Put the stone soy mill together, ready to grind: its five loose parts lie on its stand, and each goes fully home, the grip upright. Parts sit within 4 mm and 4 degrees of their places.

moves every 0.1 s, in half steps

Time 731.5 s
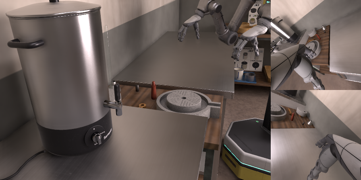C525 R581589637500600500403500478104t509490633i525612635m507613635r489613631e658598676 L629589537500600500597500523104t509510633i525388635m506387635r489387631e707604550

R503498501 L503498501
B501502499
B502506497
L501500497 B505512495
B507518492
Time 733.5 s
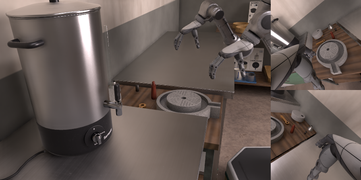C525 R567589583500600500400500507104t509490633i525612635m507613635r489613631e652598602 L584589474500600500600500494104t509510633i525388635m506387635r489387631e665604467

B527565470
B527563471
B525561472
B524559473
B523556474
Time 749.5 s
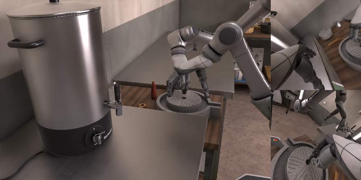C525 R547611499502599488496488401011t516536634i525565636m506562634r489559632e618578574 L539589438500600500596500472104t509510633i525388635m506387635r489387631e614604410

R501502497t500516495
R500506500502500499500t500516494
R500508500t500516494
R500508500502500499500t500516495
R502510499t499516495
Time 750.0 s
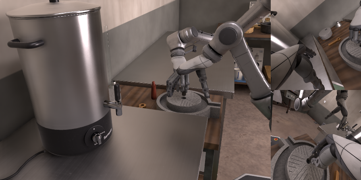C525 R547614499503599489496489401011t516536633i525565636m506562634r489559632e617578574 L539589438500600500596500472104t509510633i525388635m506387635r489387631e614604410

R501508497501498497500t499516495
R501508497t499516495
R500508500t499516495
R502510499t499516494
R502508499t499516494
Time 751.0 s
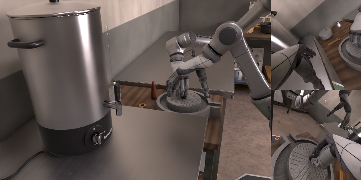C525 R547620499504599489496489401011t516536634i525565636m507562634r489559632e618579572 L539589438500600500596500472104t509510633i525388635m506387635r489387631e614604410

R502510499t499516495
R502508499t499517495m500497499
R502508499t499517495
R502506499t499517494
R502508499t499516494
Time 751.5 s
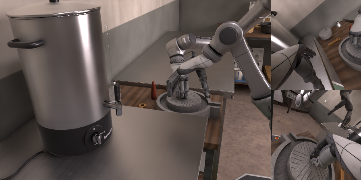C525 R546622499504599489496489401011t516536634i525565636m507562634r489559632e618580572 L539589438500600500596500472104t509510633i525388635m506387635r489387631e614604410

Rt499516495
Rt499516495m500496498
Rt499516495
Rt499516495
Rt499508498i499493498m500498499
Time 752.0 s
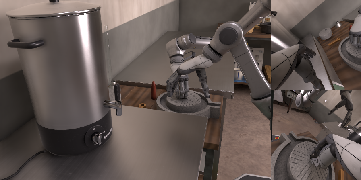C525 R546622499504599490496490401011t516536633i525565636m507562634r489559632e618580572 L539589438500600500596500472104t509510633i525388635m506387635r489387631e614604410

R504506498t500501500i500500501m500500501
Rt500499500i500501500m500501500r500501500
hold
Rt500498500i500500499m500501499r500502500
Ri500500499r500502500
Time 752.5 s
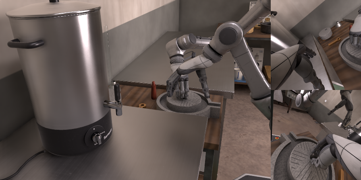C525 R546622499504599490496490401014t516536633i526568636m507564634r489561631e618580572 L539589438500600500596500472104t509510633i525388635m506387635r489387631e614604410

R502498499t499494500i499504499m500505500r500506500
R502488499t498488501i499509499m500512500r500509500
R502470499t497483501i499512500m500514501r500514500
R504450498t498488501i500511500m500512501
R504448498t499495500i500506500r500511500
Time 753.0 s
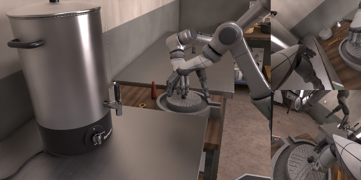C525 R547614499503599489496489401045t513519634i525581635m507580635r489575631e617578573 L539589438500600500596500472104t509510633i525388635m506387635r489387631e614604410

R502462499i500502500r500508500
R502478499t500501500r500505500
R502490499
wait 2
Lt500497501i501497499m500499500
Lt503480504i503485493m500489499r499496499
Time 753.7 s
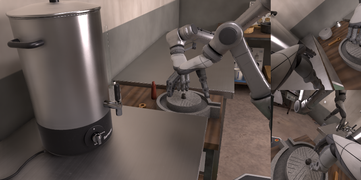C525 R547610499504599489496489401045t514520634i525581635m507581635r489582632e615576574 L539589438500600500596500472104t509510633i525388635m506387635r489387631e614604410

Lt510440502i508468481m500471493r496482494
Lt513422492i510462471m500459484r492467484
Lt514425480i509471476m500460477r489466479
Lm500472477r491473477
Li502493491r494485484
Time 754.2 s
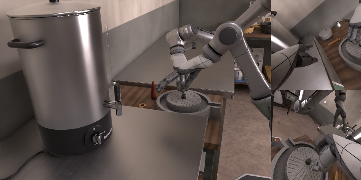C525 R547610499504599489496489401045t514520634i525581635m507581635r489582632e615576574 L539589438500600500596500472062t524420622i536347607m507336613r477348610e614604410

Lt502492494i501495493m499494493
hold
Rt500502500i501504500m500501500
Rt502514501i503525499m500515503r500506501
Rt507541496i507551488m500542501r497526500
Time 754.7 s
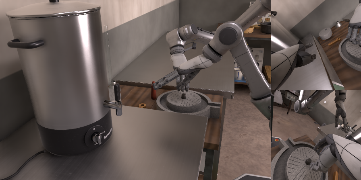C525 R547610499504599489496489401045t514521634i525584635m507582635r489582632e615576574 L539589438500600500596500472058t526412616i537345605m506330605r475340601e614604410

Rt510554489i510563472m500566488r493549493
Rt511554481i509549469m499566473r489561478
Rt507532485m499545470r489550471
Ri502510488m499522479
Rt501505496r497512487
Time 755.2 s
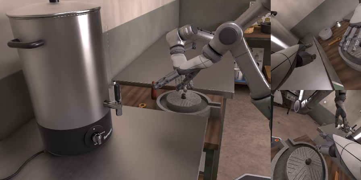C525 R547610499504599489496489401059t526585619i537655604m506664612r477653609e615576574 L539589438500600500596500472058t526412616i537345605m506330605r475340601e614604410

hold
R498496501499504498500m500501499 L498498501502498499500
R494492501498508496500 L494498505504496498500e485498496
R486488503496514491500 L486496512505494497500e471496490
R476482505493520486500 L475494517508490494500e458494492
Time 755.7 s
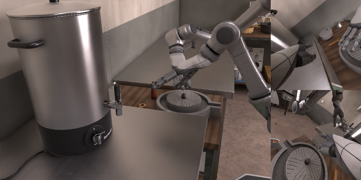C525 R545609500507599487490488401058t526588616i537655604m506670605r475660601e615576574 L537589439502600502597499475058t526412616i537345605m506330605r475340601e611604410

R470480506491526482500 L468492520512488492500e451490495
R466482508489528483500 L467494523513486491500e454490496
R466482508489528483500 L467494523513486491500e454490498
R467482510490528480500 L465492524514486493500e456488497
R465484511490530480500 L465492524514486493500e458488496
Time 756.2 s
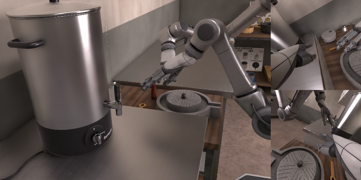C525 R536604502520595474462483409058t526588616i536655604m506670605r475660601e612576572 L528587446510598515599492487058t526412616i537345605m506330605r475340601e598601409

R462484510489530483500 L465492524514486493500e460486495
R464484509489528483500 L465494524514486493500e462486494
R466484508491528482500 L467494523513486491500e462486494
R466486508490530480500 L467494523513486491500e462486494
R465486511489530483500 L467494523514484493500e465486493
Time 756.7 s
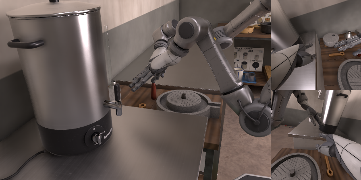C525 R526600504527587458435484425058t526588616i536655604m506670605r475660601e609575570 L518586454516595529599484499058t526412616i537345605m506330605r475340601e587597407

R465486511489528483500 L465494524514484493500e466486495
R465486511491528482500 L465494524513486494500e466484495
R466488508491530482500 L467496523513486494500e467484492
R466488508489530483500 L467496523514486493500e470484493
R464488509488530481500 L467496523513486491500e468482494
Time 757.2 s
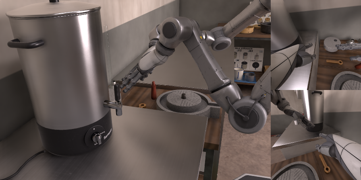C525 R515596506528577442415491448058t526588616i536655604m506670605r475660601e606575568 L508585462518589542596476510058t526412616i537345605m506330605r475340601e578593406

R466488508490528480500 L467496523513486491500e468482494
R467490510491528482500 L467496523514486493500e471482492
R467488510489530483500 L467496523514484493500e474484502
R467488510489530483500 L467498523514484493500e478486509
R467490510491530482500 L466498526513486494500e476484505
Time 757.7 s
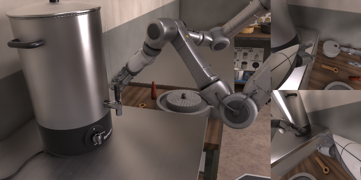C525 R505593508523565428404504473058t526588616i536655604m506670605r475660601e604575566 L498584469519581556592465519058t526412616i537345605m506330605r475340601e570589405

R466490508490530480500 L468498525512486492500e477482507
R466490508490528480500 L468498525513484491500e482486518
R466490508489528483500 L467500523514484493500e483488520
R467490510489530483500 L468500525514486493500e479486508
R469492509491530482500 L468500525513486494500e477484507
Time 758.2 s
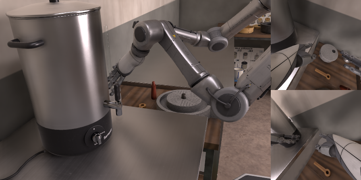C525 R495591510514554417402520497058t526588616i536655604m506670605r475660601e601574563 L489584476518572567586456526058t526412616i537345605m506330605r475340601e565585408

R468492507491528482500 L467500523512484492500e482486518
R467492505491528482500 L468500525513484491500e483484520
R466492508490530480500 L468502525514486493500e480482510
R466494508488530481500 L467502523513486494500e479482508
R467496505489530483500 L467504523512484492500e481482512
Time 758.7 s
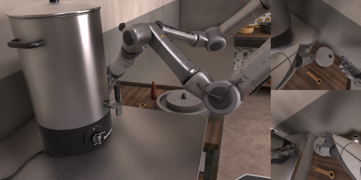C525 R485589513499545411410539520058t526588616i536655604m506670605r475660601e596573558 L479585484514562577578445530058t526412616i537345605m506330605r475340601e560580411

R468496507491530482500 L468504525513484491500e479482508
R468496507491528482500 L469506524514484493500e481482507
R465498506490528480500 L469506524513484494500
R467500505490530480500 L469508524512486492500e486484522
R467502505491530482500 L470512526513486491500e482482513
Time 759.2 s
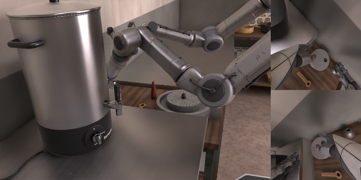C525 R473588515480537409429559540058t526588616i536655604m506670605r475660601e591571552 L468587492507550586567434533058t526412616i537345605m506330605r475340601e556576415

R468506507491530482500 L469514524513484491500e484482512
R470510506490530480500 L472518520512484492500e487484513
R473514504490530480500e475478486 L475520521512484492500e486484512
R479520502491528482500e479478493 L478526518512484492500e489488510
R484524504492528484500e482482495 L482530513513486494500e495492509
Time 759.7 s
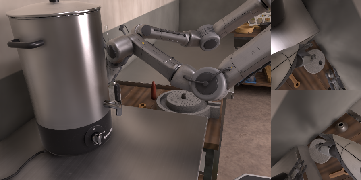C525 R464592517463534413452573549058t526588616i536655604m506670605r475660601e585567548 L460591498499540592557425533058t526412616i537345605m506330605r475340601e552572417

R492524502493524486500e488486493 L491528509511488495500e497496504
R498518501495516489500 L497522504507490496500e497496499
R501510497497510495500 L500512500504494498500e497496499
R502502499499504498500
hold
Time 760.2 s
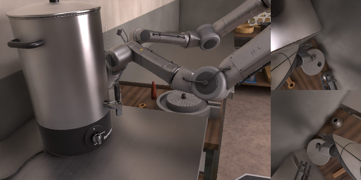C525 R461597517453533418468580551058t526588616i536655604m506670605r475660601e584566547 L458597500493533594551420532058t526412616i537345605m506330605r475340601e552572417

L504498500
hold
hold
hold
R504496500 L504494498
hold
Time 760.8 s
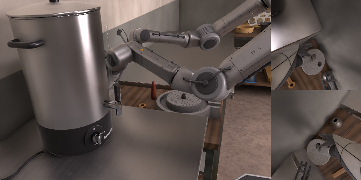C525 R462597518453533418468580551058t526588616i536655604m506670605r475660601e584566547 L458597500493534594551420532058t526412616i537345605m506330605r475340601e552573417

hold
hold
R504508498 L503510501
R504522496498500501500 L504524503502502499500
R504540496 L506540504
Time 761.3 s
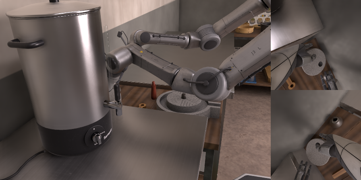C525 R462601517453533418468580551058t526588616i536655604m506670605r475660601e585567546 L458601500494533594551420531058t526412616i537345605m506330605r475340601e553573417

R504554494497500499500 L506552504504502500500
R504558494496498500500 L504560504e496498500
R504556494 L504558503502502499500e490492498
R504544494498500501500 L505546502502502499500e495492507
R505530491498500501500 L507530505
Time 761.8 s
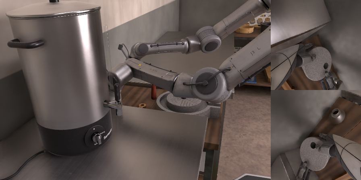C525 R462615516454530416466581547058t526588616i536655604m506670605r475660601e584568542 L459615502496530595551419528058t526412616i537345605m506330605r475340601e553574417

R504512485498500501500 L509512513503500501500
R502502477496498502500 L511502522504502500500
R499502471496498500500 L512502528505502497500
R496500469496496500500t500501500i501503495 L512500532505504497500i500497496
R496500460492494502500i500503496 L513500540507506496500r500501501
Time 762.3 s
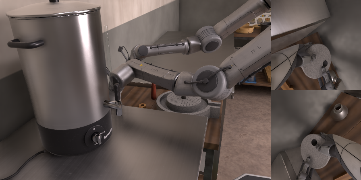C525 R461616511454529416465581547062t526588616i537659598m506674600r475661599e583568539 L460616506496529596552419526062t526412616i538341598m506326599r475337597e554573420

R495498453489494501500m500496506 L514500547510506497500i499500500m500505506
R494498452487494502500i500499502m500494509r500497504 L517498547513508496500m500507510r500505506
R496498451484492504500t500499500i499496506m499491514r500495507 L518498549m500510514r499507509
R497498453i499494508m499488517r500493510 L517498547518510496500i498505507r499508512
R497496454i499492511m499486520r500491512 L519496547i498507510m499512518
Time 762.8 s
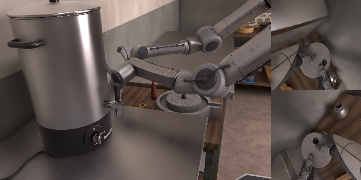C525 R460616509453531417467580549066t526588616i538662593m506678593r475665593e582567536 L460616508495531595552419529066t526412616i538336591m506323594r475335592e554573423

R499488453i499492511m500484523r500490513 L520488544i498508512m499514519r499511515
R499478453i499492511m500483524r500489514 L520478544i498509513m499516522r499512516
R499466453i499491512m500481525r501489514 L520466546i499510513m500518524r500513517
R502452454t500501499i499490513m501479526r502489515 L523454547i500510513m500519524r500514518
R504446454i500489514m502477527r503488516 L525448546i501510513m501521526r502514518
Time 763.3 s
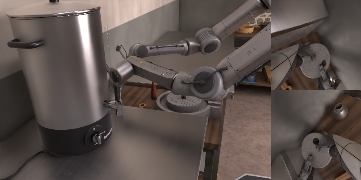C525 R460614510453531417469582549065t526588616i536662594m504676594r473664594e583569538 L459614508495531595550418529064t526412616i536339596m504325597r472337596e554574421

R504446449i500488516m503475529r504486518 L525450546i501509511m502522527r503514518
Ri500487517m503473531r504485519 L525462546i501509510m502524527r504515518
Ri500486518m503471532r505484520 Lm502525527r504515518
Ri500486518m503470532r505483521 Li501507508m502525527r504515517
Ri499485517m503469532 Li501507508m503526527r505515517
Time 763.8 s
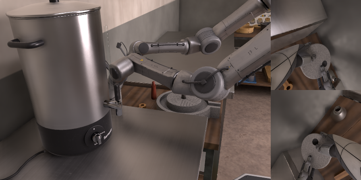C525 R460611511453532418469581549062t526588616i538659598m505674599r473661598e584569539 L460611507495532595550418530062t526412616i537340597m505327600r473339599e554574420

Rt500501500m503468532r505483520 Li501507508m503527528
R498472443i498487515m504470530r506484518 Li501507508m503528529r506515517
Ri498488513r506485517 Li502506507m503529529
Ri497488513
Ri497490511 Li502506506m503530530r506516517
R498470438r506486516 L523470556
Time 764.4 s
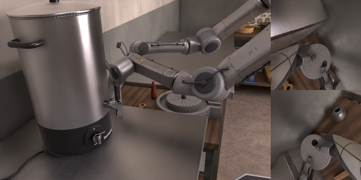C525 R460611511453532418469581549061t526587617i539657602m505671603r474659601e584569539 L460611507495532595550419530062t526412616i537340597m505327600r474340599e554574420

R503462438480484510500t501503498i496490510 L528462556521512501500i501505506m503530530r507516518
R512452438480482510500t501503497i496491509r507486516 L536454556521510501500i501505505e495492512
R523442439480480510500t501502498i496492508m504472527e497496504 L549444554522510500500r507516518e496498496
R537436439480478510500t501503497i496493507e508502521 L563438551522508500500t500499499i501504505m503531530e506508490
R553432440480476510500i496494506r507486515e518504536 L579434550521506503500i501504504r507517519e521520494
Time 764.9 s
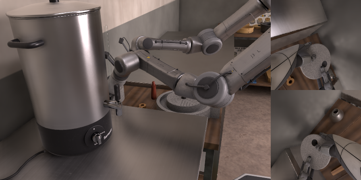C525 R465606511455532417468581548061t526587617i538657601m505671603r474659601e588572545 L464606506491532594549419532063t526412616i538340597m506327600r474339599e556577414

R566438440480474510500i496495505m505471527e528512535 L591440549521504503500i500504504e535530498
R575444440480474510500t501504497i496496505r508486515e532520524 L597446548521504501500i500503504r507518520
R580454440479474508500i495497504e538524517 L598454545521506501500i500503503
R581460442479474508500t501504497i495497503 L597460543521506503500t500498499i500503503e544532498
R581466442479474508500t501503497i495497503r508486515 L598464541522504505500i500502502e540528491
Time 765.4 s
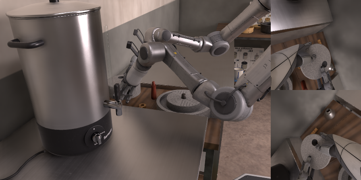C525 R487596509464531412462581545061t526588616i538658599m505672602r474660601e602579557 L486596505481533593546419538063t526413617i538340597m506327601r474339599e568587408

R583468443479474508500i495498502 L600468540522504505500i500502502r508519520e542526490
R586470444479474506500t501503497i495498502 L597470539521504503500t501498498i500502502e550528502
R587474446479474506500t501503497i495498501m505470529r509486516 L596472537521504503500i500502501e556532510
R587476446480474505500i495499501 L596474537521504505500i500501501r508519520e560532513
R588478448480474505500i495498502 L596476535521504505500i499501500e563530511
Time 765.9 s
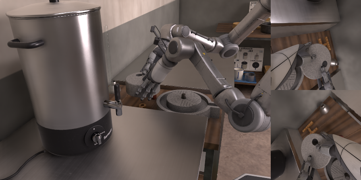C525 R510593507473531409457581540061t527590614i536660597m506674599r475662598e618584565 L510594503472532590543420542062t526413617i538340597m506327601r474340600e583596406

R589480449479474506500r509484519 L594476532521502505500i499501500e566526512
R589482449480476505500i497496505r509483520 L594478532521502505500t501497498i499501500e568524511
R590482451480476505500i497495506m505468532r509482521 L591478531521502505500i499500499e578524517
R591484450479476503500t500501500i497495507r509481521 L590480529521500505500i499500499e588522519
R592486452479476503500i497494509r509480522 L589484527519500506500i499500499r509519520e584518512
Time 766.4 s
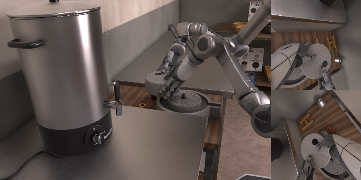C525 R533592505483530406453581535061t527590614i536659597m506674599r475662597e634587570 L533592501463532587539420546062t526412616i538340597m506327601r475340600e604603409

R592488452479476503500t500500501i497493510 L587486526519500506500t500498498i499500499e578514504
R586490453479478503500i498494509r508480521 L580486525519502506500i499500498m504530529e568510498
R575490454481478503500r508480521 L569486526520502508500e557506494
R560490455481480503500t500500499r508480521 L552488528520504508500i499499498r509520520
R543490456t500500499 L532488529519506506500
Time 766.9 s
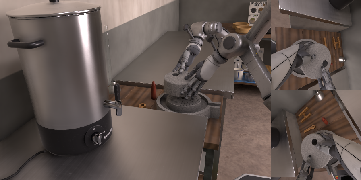C525 R551592504491530405449581530060t527589616i537659599m507673600r475660600e649588574 L552593500456532584536421549062t526412616i538339596m505327601r474340600e623605410

R528490457480486501500t500501498i498494508 L516488528i499499498
R516488456t500499500r508480521 L505486529t501498498
R512488456m504469530 Lr510519520
Li499499498
Ri498493509m503469530r507479521 Lm505530529
R512486456480488501500t500501499 Li499499498
